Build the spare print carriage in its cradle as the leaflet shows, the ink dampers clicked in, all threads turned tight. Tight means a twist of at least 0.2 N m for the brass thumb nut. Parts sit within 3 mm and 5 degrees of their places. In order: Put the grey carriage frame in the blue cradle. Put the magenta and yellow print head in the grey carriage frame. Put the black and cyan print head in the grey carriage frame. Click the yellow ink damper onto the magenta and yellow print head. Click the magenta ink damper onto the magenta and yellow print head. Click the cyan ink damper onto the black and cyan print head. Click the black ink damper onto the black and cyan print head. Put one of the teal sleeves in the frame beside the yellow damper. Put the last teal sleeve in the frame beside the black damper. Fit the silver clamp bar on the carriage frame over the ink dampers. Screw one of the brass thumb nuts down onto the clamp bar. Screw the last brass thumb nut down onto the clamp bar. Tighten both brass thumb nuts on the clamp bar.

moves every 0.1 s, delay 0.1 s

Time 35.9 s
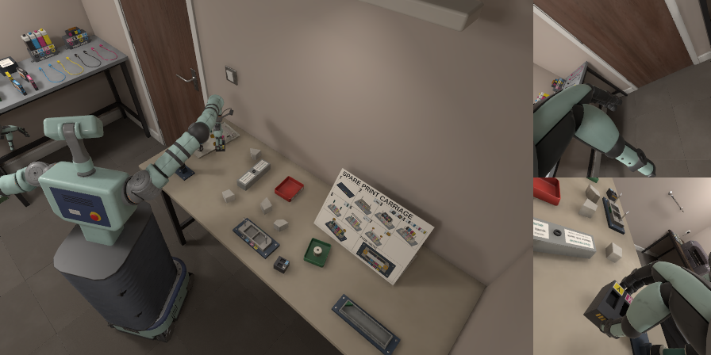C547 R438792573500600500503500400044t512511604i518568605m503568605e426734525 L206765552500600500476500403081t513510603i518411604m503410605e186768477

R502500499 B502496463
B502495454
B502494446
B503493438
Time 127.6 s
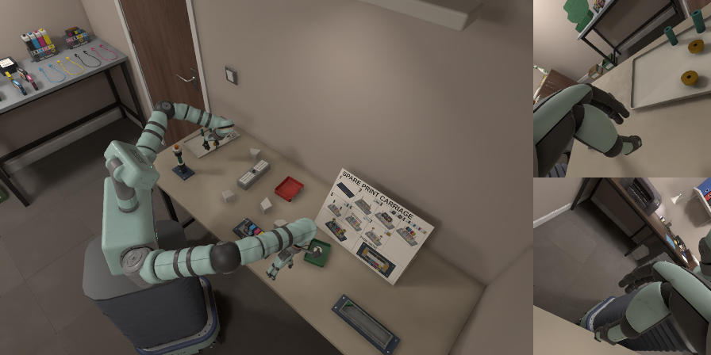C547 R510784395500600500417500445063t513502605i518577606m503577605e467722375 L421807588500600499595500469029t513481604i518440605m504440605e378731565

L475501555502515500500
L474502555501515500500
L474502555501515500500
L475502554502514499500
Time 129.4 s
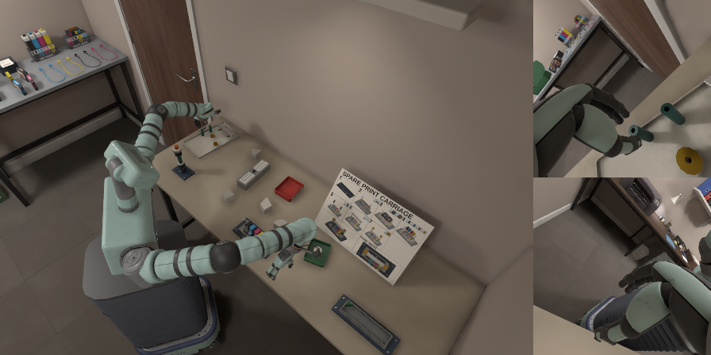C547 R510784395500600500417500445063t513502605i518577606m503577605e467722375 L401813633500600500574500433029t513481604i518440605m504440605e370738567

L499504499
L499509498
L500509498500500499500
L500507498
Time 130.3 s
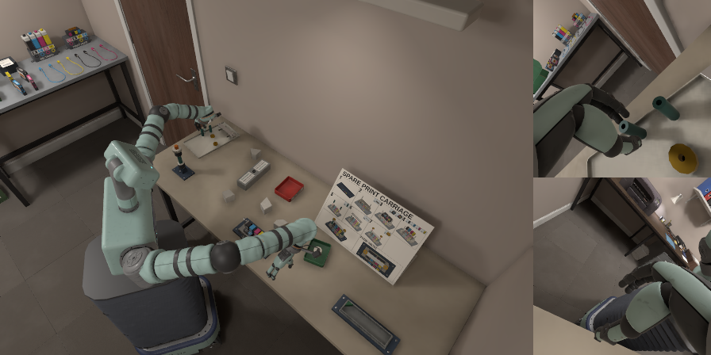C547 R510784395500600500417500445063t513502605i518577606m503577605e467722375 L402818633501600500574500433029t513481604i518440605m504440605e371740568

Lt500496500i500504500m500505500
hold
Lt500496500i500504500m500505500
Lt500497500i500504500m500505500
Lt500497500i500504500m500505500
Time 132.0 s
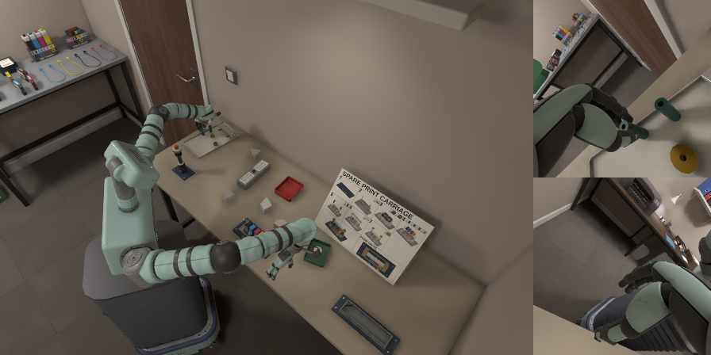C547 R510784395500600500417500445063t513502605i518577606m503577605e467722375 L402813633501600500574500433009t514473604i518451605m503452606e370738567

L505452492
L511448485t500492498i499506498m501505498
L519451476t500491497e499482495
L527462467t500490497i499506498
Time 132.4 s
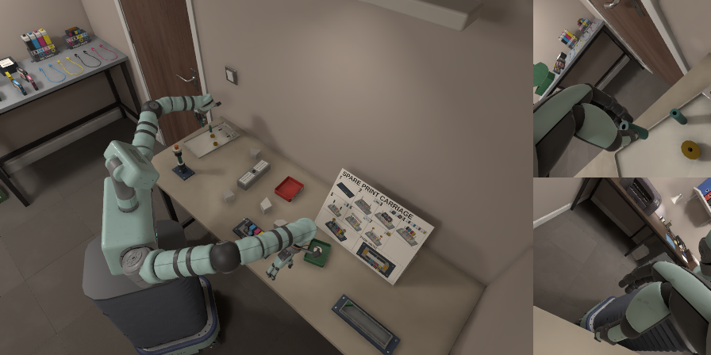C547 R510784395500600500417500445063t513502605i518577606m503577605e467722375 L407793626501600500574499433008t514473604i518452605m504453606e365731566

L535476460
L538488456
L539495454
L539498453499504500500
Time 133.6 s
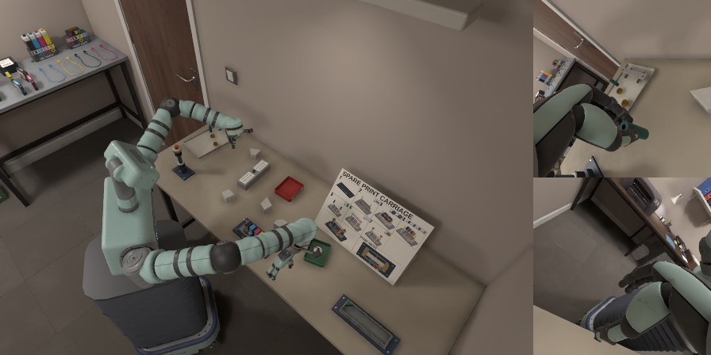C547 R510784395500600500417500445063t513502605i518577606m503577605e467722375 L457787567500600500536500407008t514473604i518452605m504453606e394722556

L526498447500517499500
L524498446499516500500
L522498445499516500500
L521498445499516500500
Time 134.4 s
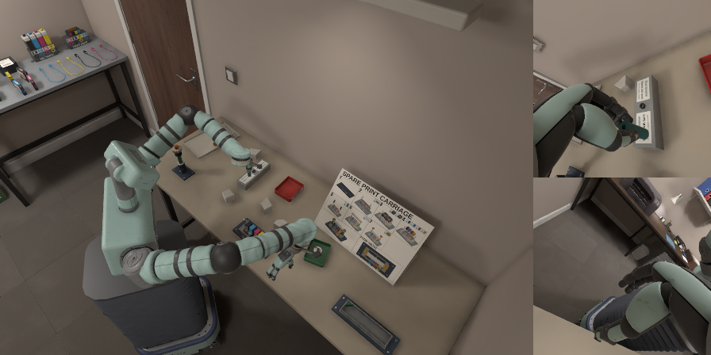C547 R510784394500600500417500445063t513502605i518577606m503577605e467722375 L478787518500600500486500401008t514473604i518452605m504453606e417720537

L521498445499516500500
L520499447499516499500
L519500450499516499500
L516503458499513500500
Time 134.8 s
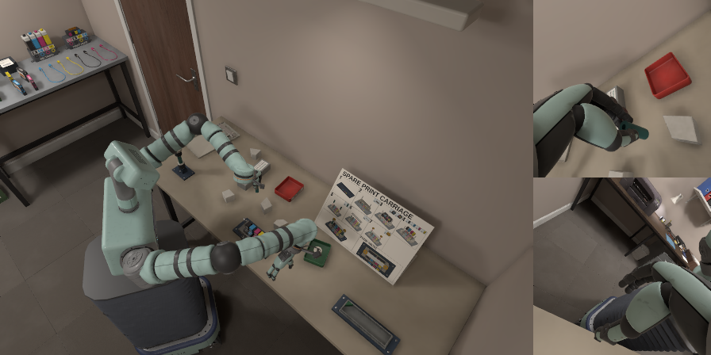C547 R510784394500600501417500445063t513502605i518577606m503577605e467722375 L487787494500600500462500407008t514473604i518452605m504453606e427721523

L511507470500510500500
L506507483500507499500
hold
Lt499490497m500506497
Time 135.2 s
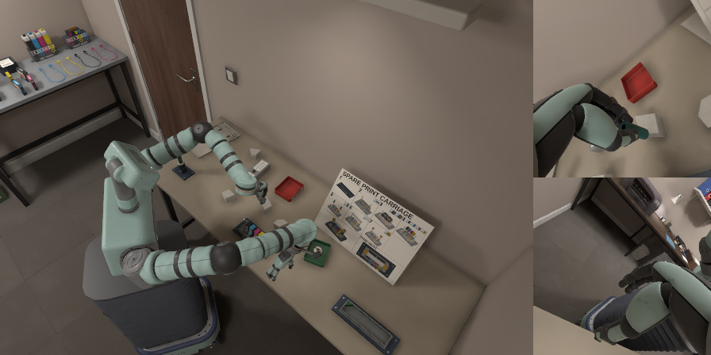C547 R510784394500600501417500445063t513502605i518577606m503577605e467722375 L491790485500600500453500412008t514473604i518452605m504453606e431723517

hold
hold
hold
hold
L499499502
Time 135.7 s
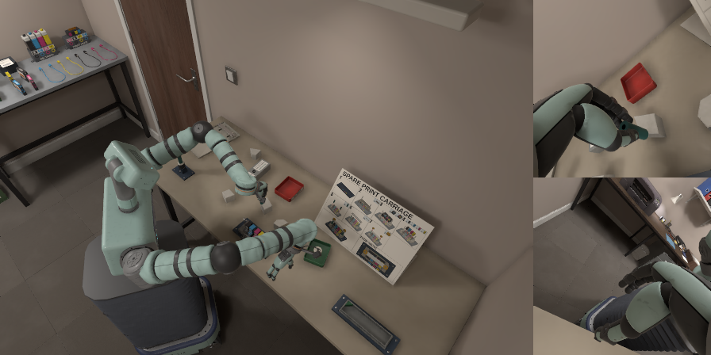C547 R510784394500600501417500445063t513502605i518577606m503577605e467722375 L491790485500600500453500412008t514473604i518452605m503453606e431723517

hold
hold
hold
B499500496
B497498482
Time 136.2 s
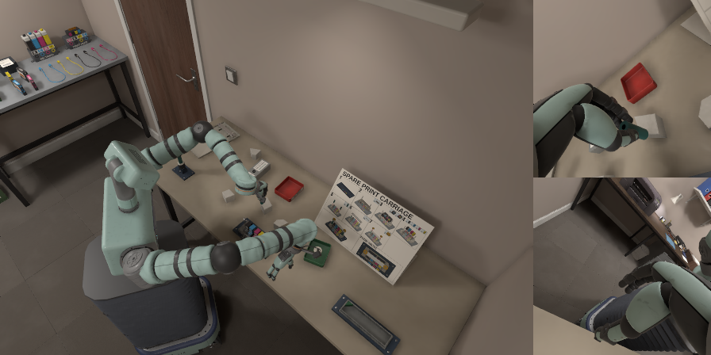C547 R510784394500600501417500445063t513502605i518577606m503577605e466722375 L491790485500600500452500412008t514473604i518452605m503453606e431723517

B494496464
B492495450
B490494443
B490494443
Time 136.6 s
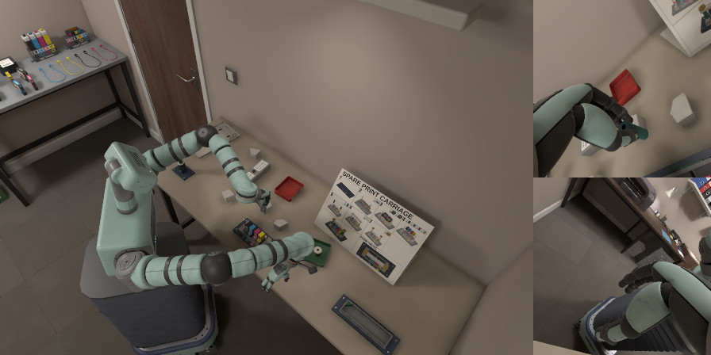C547 R502784375500600500411500455063t513502605i518577606m503577605e455721358 L494790467500600500442500418008t514473604i518452605m503453606e439723504

B491494449
Lt498490497 B494496462
B497498480
hold
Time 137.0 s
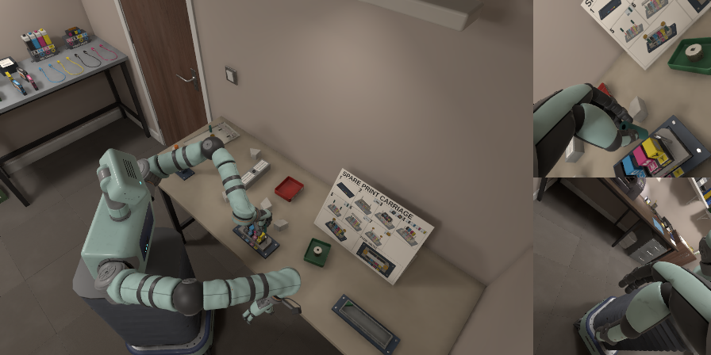C547 R490784352500600501405500468063t513502605i518577606m503577605e443722345 L495790445500600500432500427008t513473604i518452605m503453606e445723492

hold
hold
hold
hold
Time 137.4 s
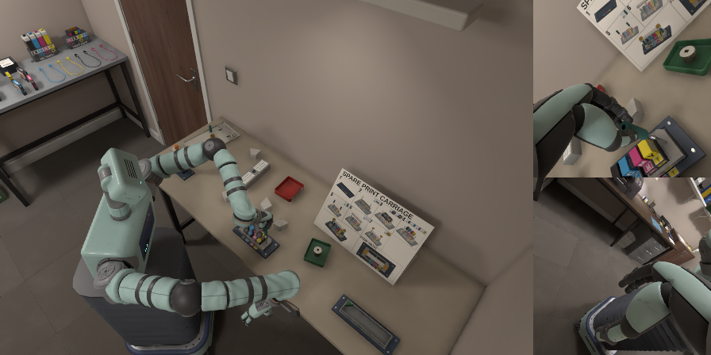C547 R490784353500600500405500468063t513502605i518577606m503577605e443722345 L495790446500600500431500427008t513473604i518452605m503453606e445723492

hold
hold
hold
L501505501
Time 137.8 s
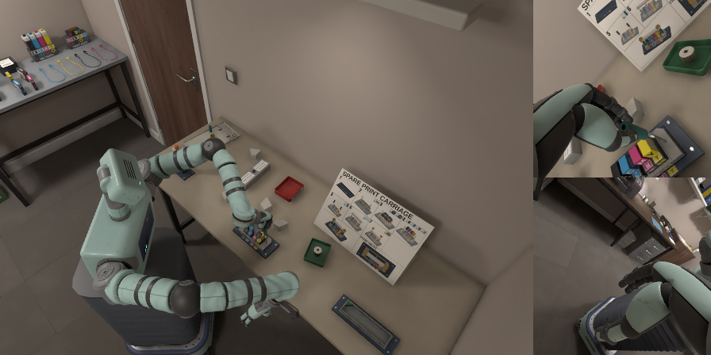C547 R490784352500600501405500468063t513502605i518577606m503577605e443722345 L495790445500600500431500427008t513473604i518452605m503453606e445723492

L501511501
L500508501
hold
hold
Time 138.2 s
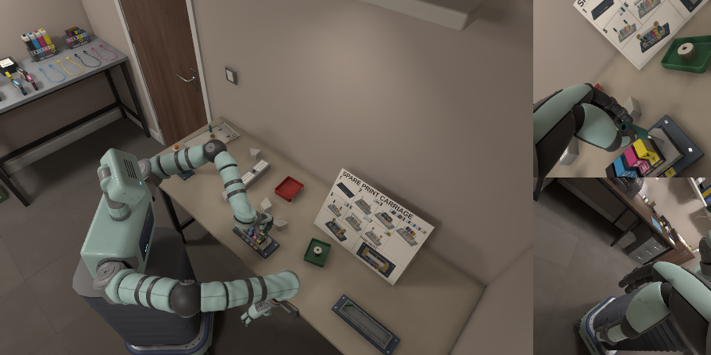C547 R490784352500600501405500468063t513502605i518577606m503577605e443722345 L496793446500600500431500427008t513473604i518452605m503453606e446725491

L499498501499500500500
hold
hold
L499500500503500500500
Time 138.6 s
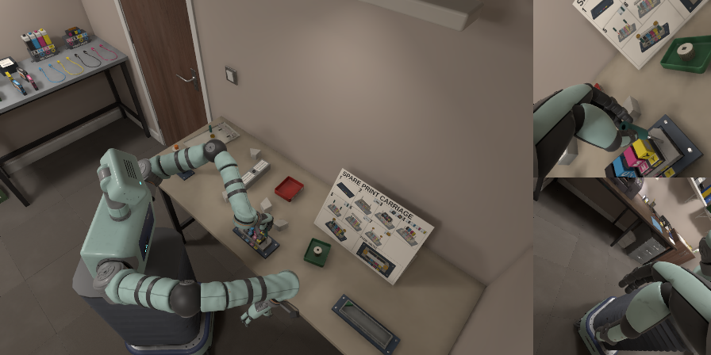C547 R490784352500600501405500468063t513502605i518577606m503577605e443722345 L496793446500600499431499427008t513473604i518452605m503453606e446725492

L499501500506500500500
L499502500
L499503500
L499503501
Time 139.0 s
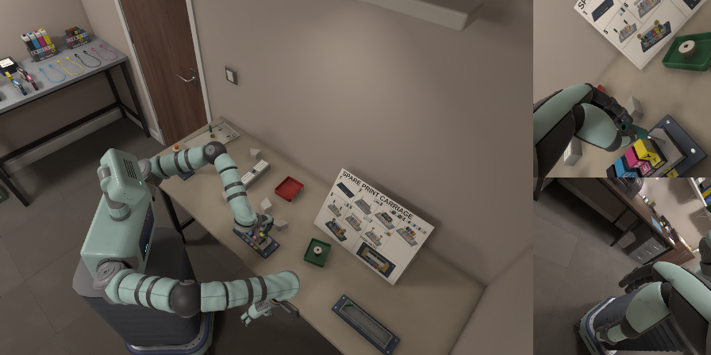C547 R490784352500600501405500468063t513502605i518577606m503577605e443722345 L496795445500600504431503427008t513473604i518452605m503453606e446726489

L499504501
L499504501
L499503501
hold
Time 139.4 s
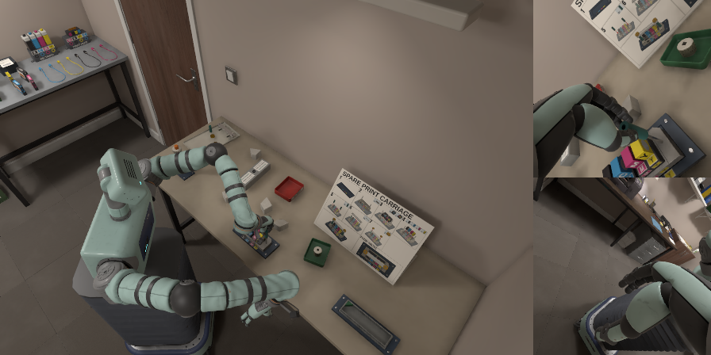C547 R490784352500600501405500468063t513502605i518577606m503577605e443722345 L496797446500600504431503427008t513473604i518452605m503453606e447727488

hold
hold
hold
L498507501
L498516501500500501500
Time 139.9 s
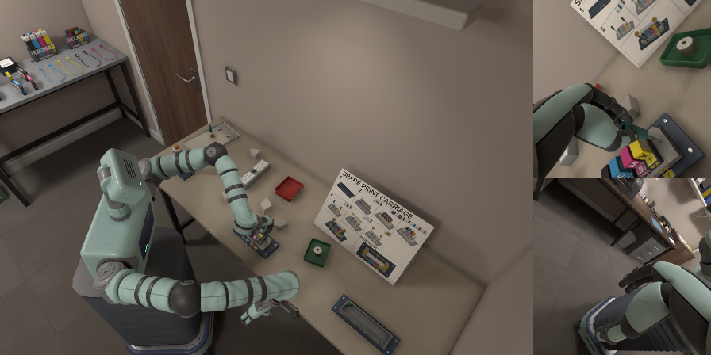C547 R490784352500600501405500468063t513502605i518577606m503577605e443722345 L496798446500600504432503427008t513473604i518452605m503453606e447728488

L499519501
L499520501
L498519501
L498516501
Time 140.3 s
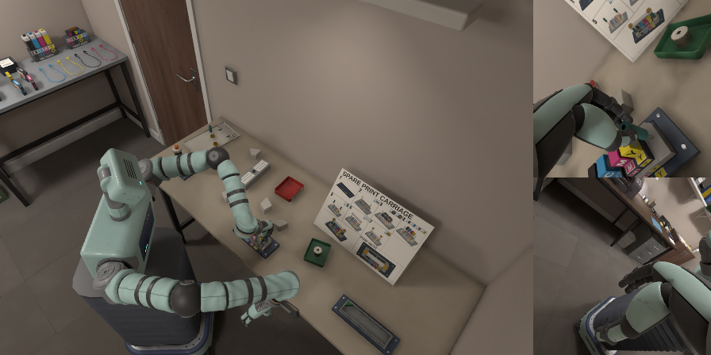C547 R490784352500600501405500468063t513502605i518577606m503577605e443722345 L496807446498600505431502427008t513473604i518452605m503453606e449733487

L498508501
hold
hold
L499498501501500500500t499492498i500504499m500504498
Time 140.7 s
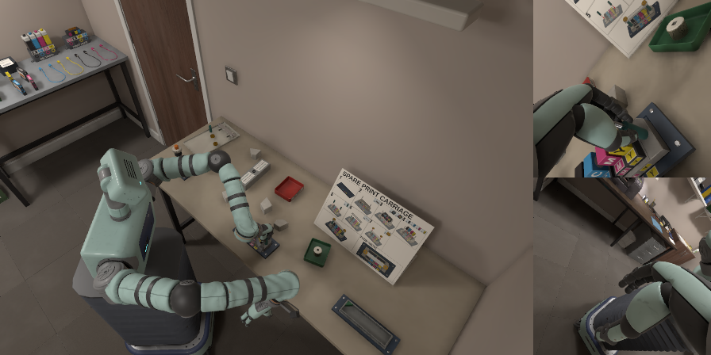C547 R490784352500600501405500468063t513502605i518577606m503577605e443722345 L496811446499600504431502427008t513473604i518452605m503453606e449735487

Lt500497499i500501499m500501499
Lt500501500i500499500m500499500
Lt500501500i500499500m500499500
Lt500502500i500498500m500498500
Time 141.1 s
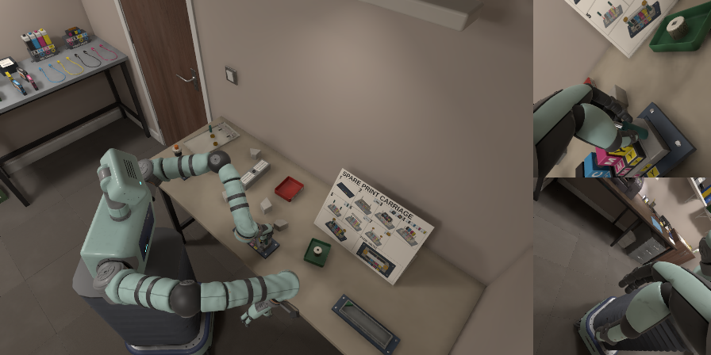C547 R490784352500600501405500468063t513502605i518577606m503577605e443722345 L496810446498600505431503427011t513474604i518450605m503451606e449735487

Lt500502500i500498500m500498500
Lt500506500i500494500m500493500
Lt500506500i500493500m500491500
Lt500503500i500494500
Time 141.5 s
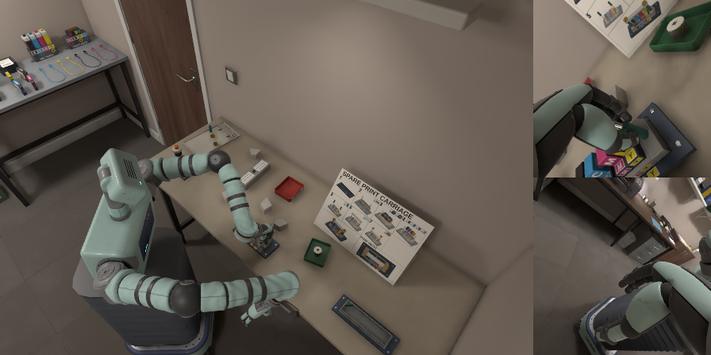C547 R490784352500600501405500468063t513502605i518577606m503577605e443722345 L496810446499600505431503427022t513479604i518445605m503445606e449735487

hold
hold
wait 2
L499497500
L499495500
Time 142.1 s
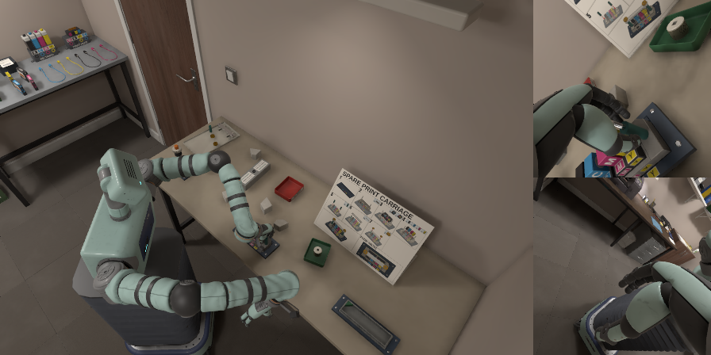C547 R490784352500600501405500468063t513502605i518577606m503577605e443722345 L496810446498600505431503427026t513480604i518442605m503441606e449735487

L499489501499500499500
L498482501498500499500
L498474501498500500500
L499469502498500499500
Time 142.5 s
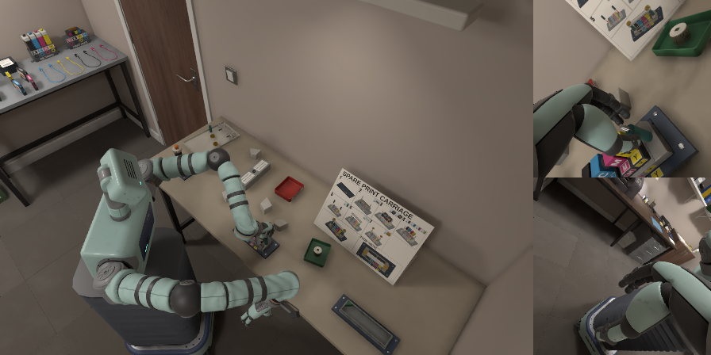C547 R490784352500600501405500468063t513502605i518577606m503577605e443722345 L496805446499600504431502427026t513480604i518442605m503441606e448730488

L499471501498500499500e496490509
L498476501498500500500e498493506
L499486501e498495502
hold
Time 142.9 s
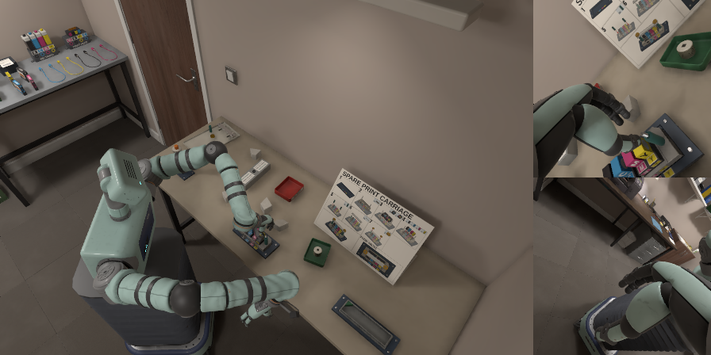C547 R490784352500600501405500468063t513502605i518577606m503577605e443722345 L496794446500600501431501427026t513480604i518442605m503441606e446725491

hold
hold
hold
B499501500
B494506500
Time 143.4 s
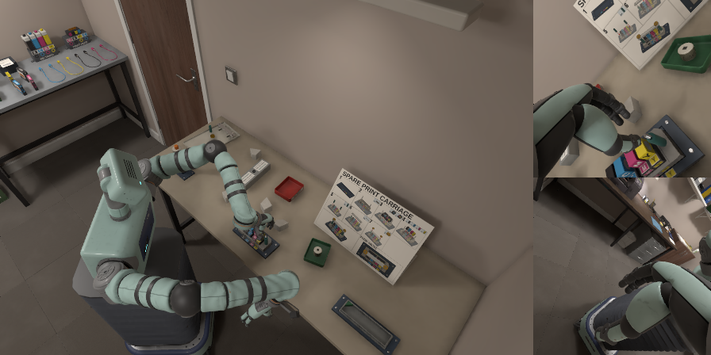C547 R490784352500600501405500468063t513502605i518577606m503577605e443722345 L496793446500600501431500427026t513480604i518442605m503441606e446725491

B484516500
B473526501
B465533501
B462537501
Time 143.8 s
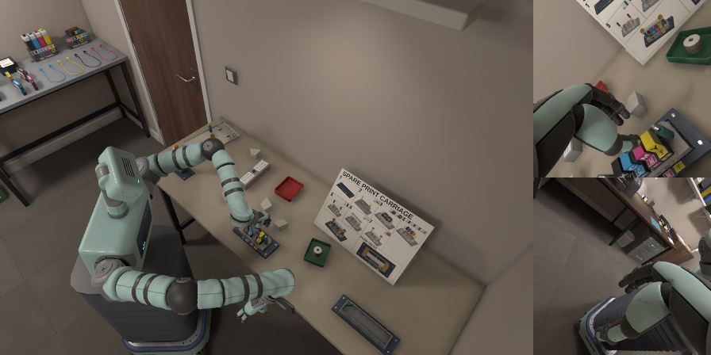C547 R482784360499600501405500468063t513502605i518577606m503577605e432721355 L488794453500600501432501427026t513480604i518442605m503441606e434725502

B462537501
B467532501
B475524501
B486514500
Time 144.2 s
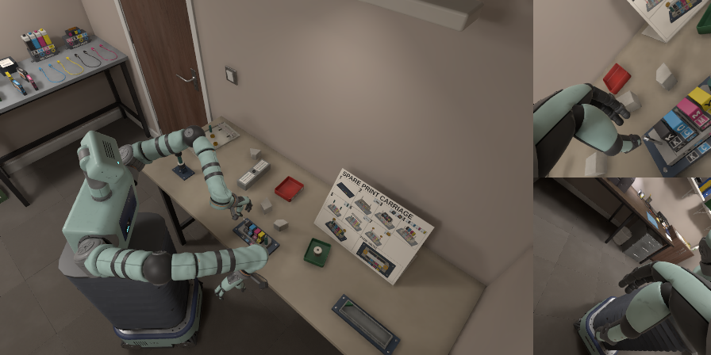C547 R464783377500600500405500467063t513502605i518577606m503577605e418722370 L470793470500600500432500427026t513480604i518442605m503441606e420726515

hold
hold
hold
hold
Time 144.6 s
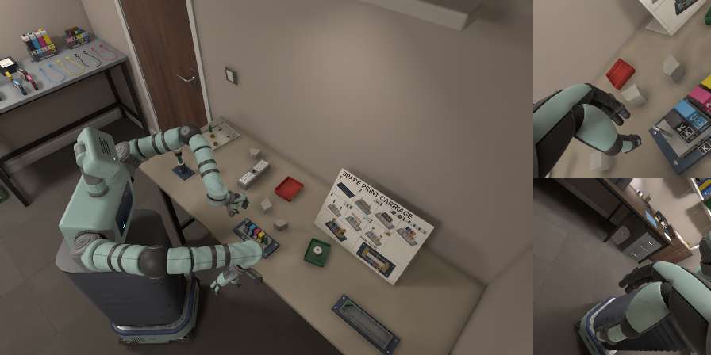C547 R464784378500600501405500468063t513502605i518577606m503577605e417722371 L469794471500600501432500427026t513480604i518442605m503441606e419726516

hold
hold
hold
hold
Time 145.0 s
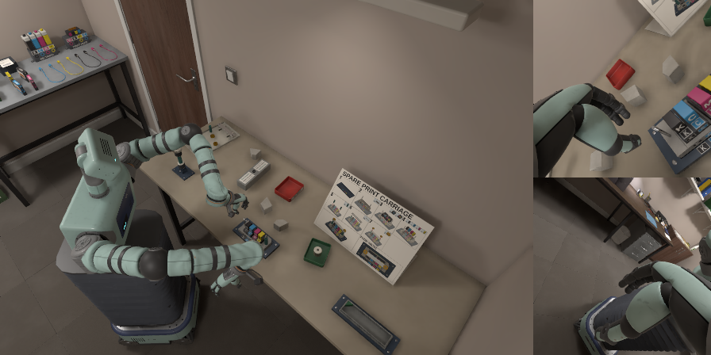C547 R463783378500600501405500468063t513502605i518577606m503577605e417721370 L468793472500600501432501427026t513480604i518442605m503441606e419725517

hold
hold
L494499514500495500500t500502500i500498500m501498499
L489500528500490500500
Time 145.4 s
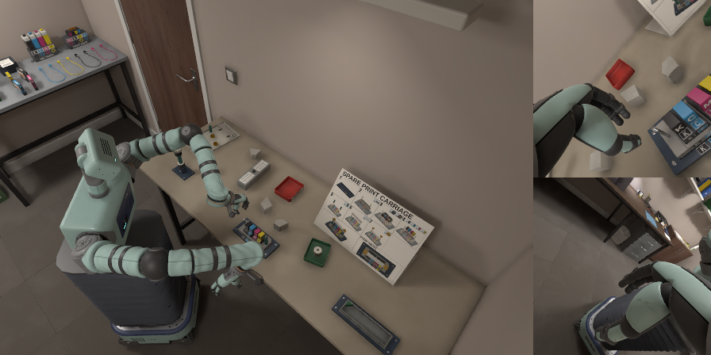C547 R463784378500600501405500468063t513502605i518577606m503577605e417722370 L469794472500600501432500426026t513480604i518442605m503441606e418725518

L485502540500486500500
L483503550500483500500
L482504554500481500500
L480504556500479500500
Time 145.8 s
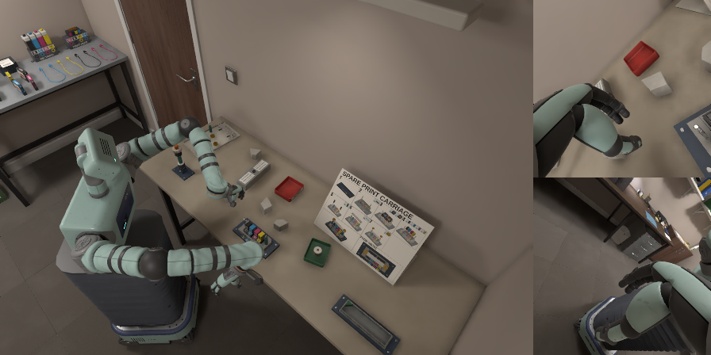C547 R463784378500600501405500468063t513502605i518577606m503577605e417722370 L462795491500600500451500413029t513481604i518440605m504439605e415723532

L480503556500479500500
L480503556501480501500e484503536
L480504556501480501500e483505534
L481504557500479501500e480504533
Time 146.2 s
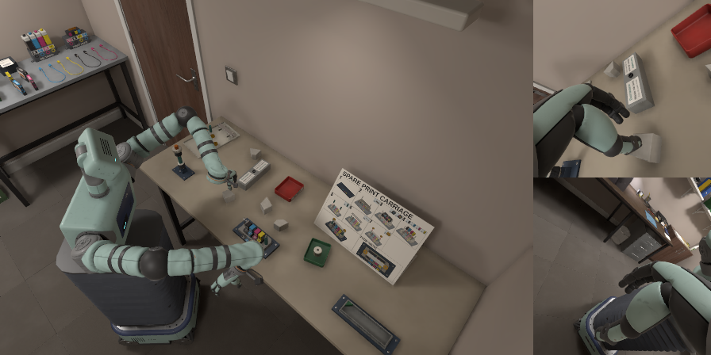C547 R463784378500600501405500468063t513502605i518577606m503577605e417721370 L454797515500600500480500402030t513482604i518440605m504439605e407724549

L481504556500479500500e478505532
L480504555501479500500e478506529
L480503556501479501500
L481503556501480500500
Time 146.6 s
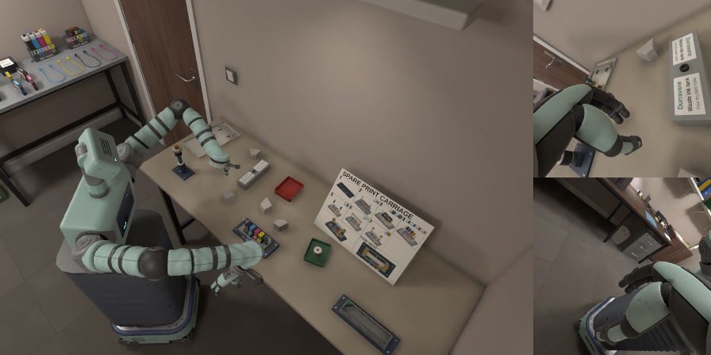C547 R463784378500600501405500468063t513502605i518577606m503577605e417722370 L446800540500600500512500401030t513482604i518440605m504439605e396726563

L481503555501480500500
L480504555500480500500
L480504554500480500500
L481503554501480500500
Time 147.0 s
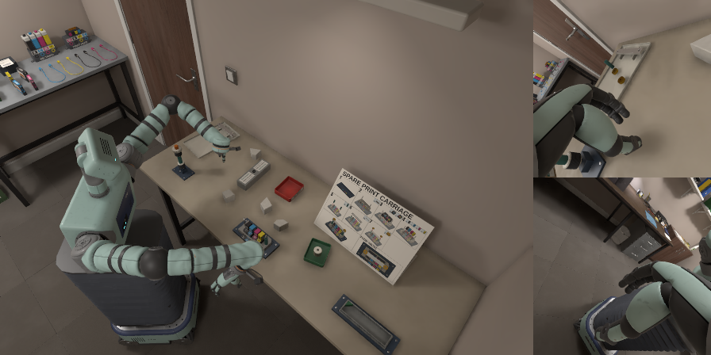C547 R463784378500600501405500468063t513502605i518577606m503577605e417722370 L438802565500600499542499409030t513482604i518440605m504439605e384728573

L481503555501480500500
L481503554501481500500
L481503554501487500500
L481503554501494500500
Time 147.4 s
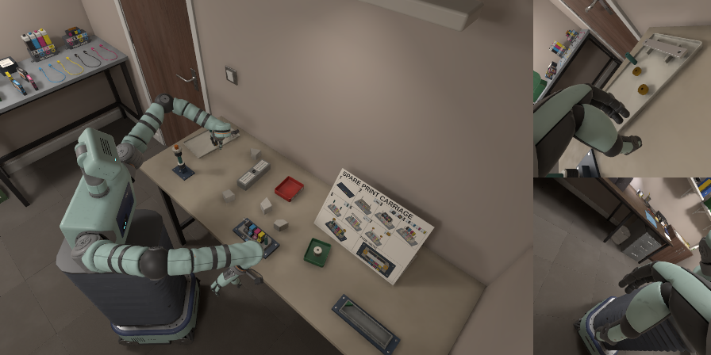C547 R463784378500600501405500468063t513502605i518577606m503577605e417722371 L429804590500600499567500426030t513482604i518440605m504439605e376731578

L480503554501498500500
L481503554
L482503554
L481503553
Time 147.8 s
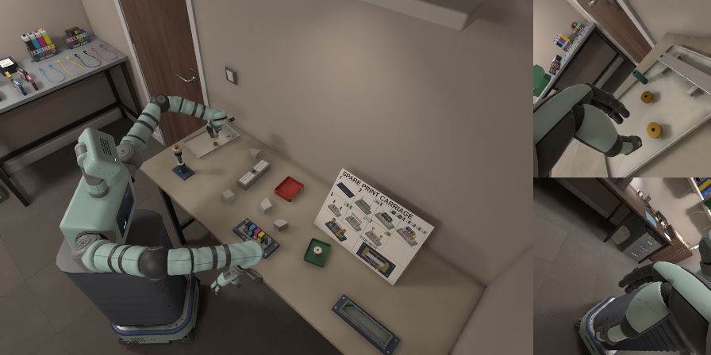C547 R463784378500600500405500468063t513502605i518577606m503577605e417722371 L421806615500600499570500428030t513482604i518440605m504439605e370734581

L482504551
L484505547
L488508535
L493509522
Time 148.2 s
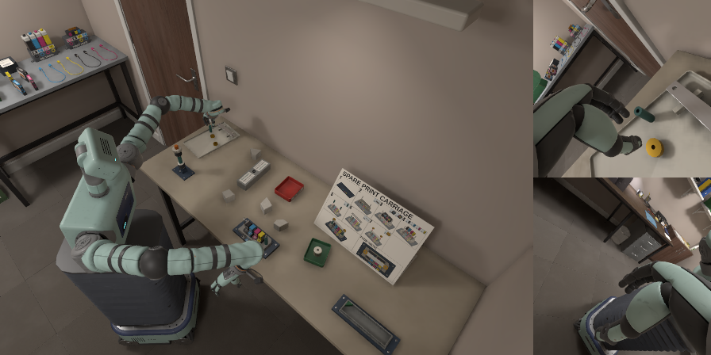C547 R463784378500600500405500468063t513502605i518577606m503577605e417722371 L413809637500600499570500428030t513482604i518440605m504439605e372739581

L497505510
hold
hold
hold
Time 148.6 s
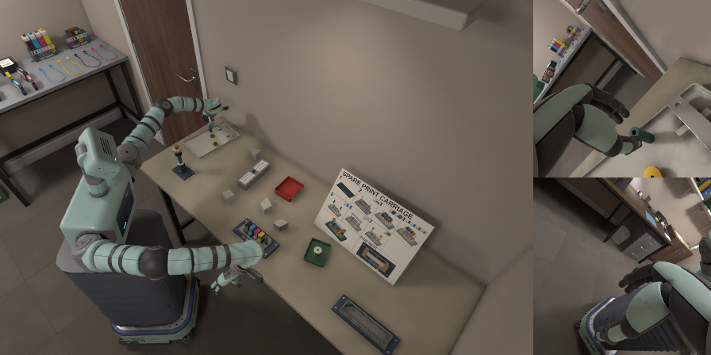C547 R463784378500600500405500468063t513502605i518577606m503577605e417722371 L412812641500600500569500428030t513482604i518440605m504439605e373740581

hold
hold
L499498498
L499498497
L499498497
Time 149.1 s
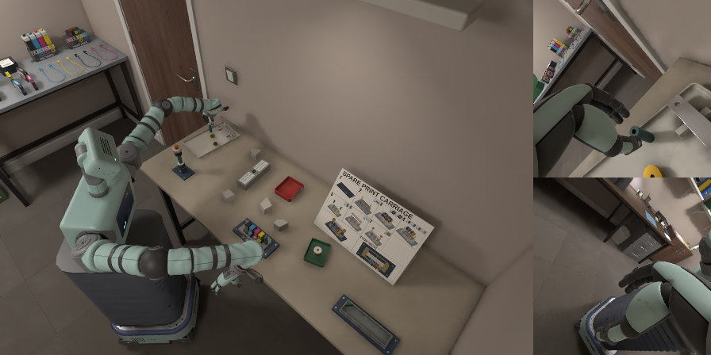C547 R463784378500600500405500468063t513502605i518577606m503577605e417722371 L412812641500600500569500428030t513482604i518440605m504439605e372740581

hold
hold
L499504499
L499510499
L499510499
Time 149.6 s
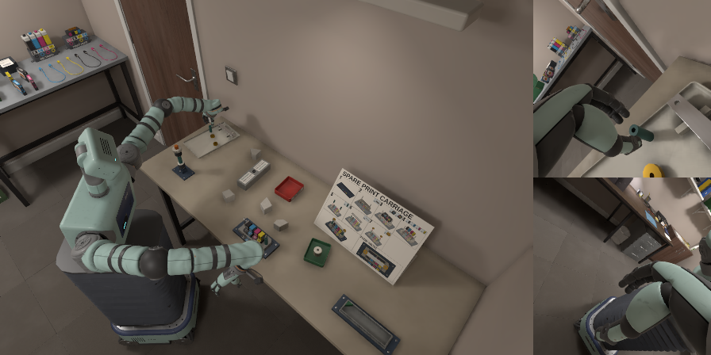C547 R463784378500600500405500468063t513502605i518577606m503577605e417722371 L412814641500600500569500428030t513482604i518440605m504439605e373742581

L499508498
L499504498
hold
hold
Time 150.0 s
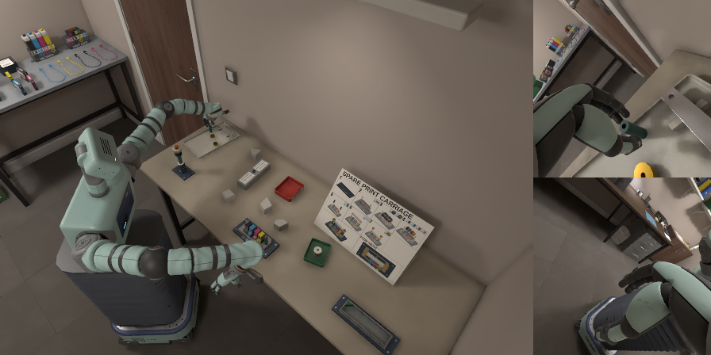C547 R463784378500600500405500468063t513502605i518577606m503577605e417722371 L412818641500600500569500428030t513482604i518440605m504439605e374743581

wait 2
Lt500497500i500502500m500502500
Lt500495500i500504500m500504500
Lt500495500i500504500
Lt500495500i500504500m500504500
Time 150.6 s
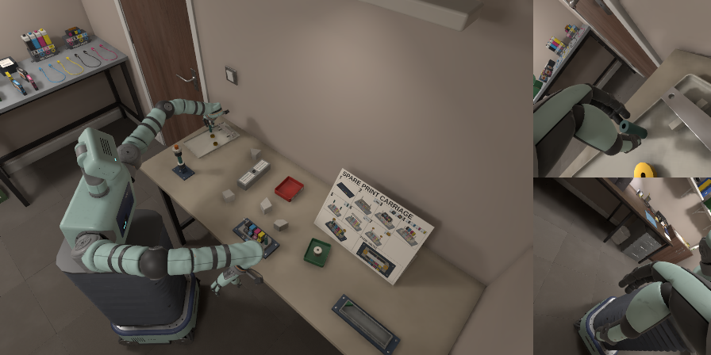C547 R463784378500600500405500468063t513502605i518577606m503577605e417722371 L412818641500600500569500428022t513478604i518443605m504443605e374743581

Lt500496500i500504500m500504500
Lt500496500i500504500m500504500
Lt500496500i500504500m500504500
Lt500496500i500504500m500504500
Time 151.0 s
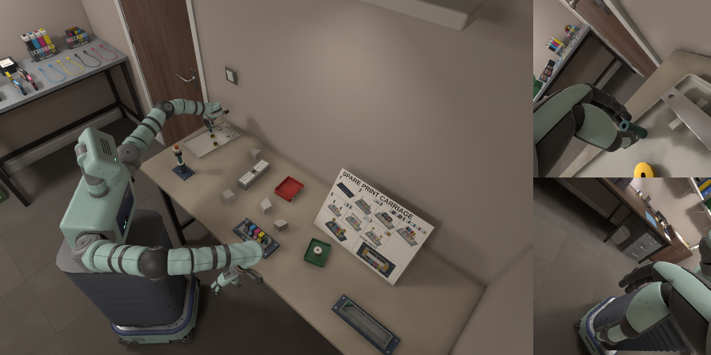C547 R463784378500600500405500468063t513502605i518577606m503577605e417722371 L412818641500600500569500428013t513473604i518448605m504447605e374743581

Lt500496500i500504500m500504500
Lt500501500m499500500
Lt500496498m500500499
Lt501491497i499504498m500501499
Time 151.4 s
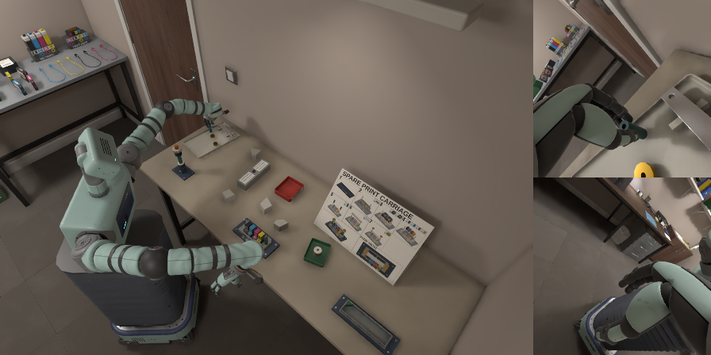C547 R463784378500600500405500468063t513502605i518577606m503577605e417722371 L412817641500600500569500428011t513473605i518450606m503449605e374743581

L499496499t501489497m500502499
L499485498t501493498
L500472496
L502459491
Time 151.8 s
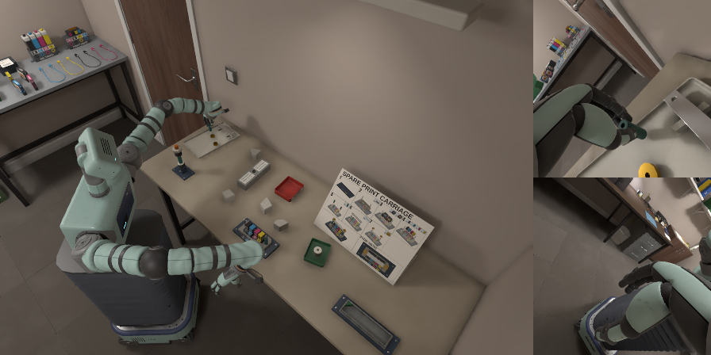C547 R463784379500600500405500468063t513502605i518577606m503577605e417722371 L413812640500600500569500428009t513470604i517450605m503449605e372740581

L503451485
L507454473t500492498i500506498m500503499
L511461462t500491497
L515474454
